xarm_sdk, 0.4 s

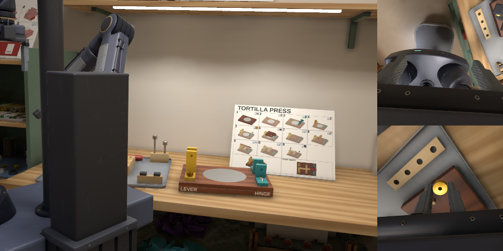R 395 -289 97, 0 0 -100, 100 5 0, 24. L 305 -53 403, 0 0 -100, 0 -100 0, 110. Base. Camera -739 433 436, 59 -78 -17, -79 -61 4
right.set_servo_cartesian([395.5, -289.1, 97.2, 179.7, 0.1, 93.0])
right.set_gripper_position(183)
left.set_servo_cartesian([304.5, -53.2, 403.4, -179.9, 0.1, 0.0])
left.set_gripper_position(850)
base.move(0.0, 0.0, 0.0)

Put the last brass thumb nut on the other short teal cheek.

right.set_servo_cartesian([384.4, -310.6, 127.1, 179.7, 0.0, 75.5])
right.set_gripper_position(0)
left.set_servo_cartesian([304.4, -53.1, 403.5, -179.9, 0.2, 0.0])
base.move(0.2, 0.1, 0.0)
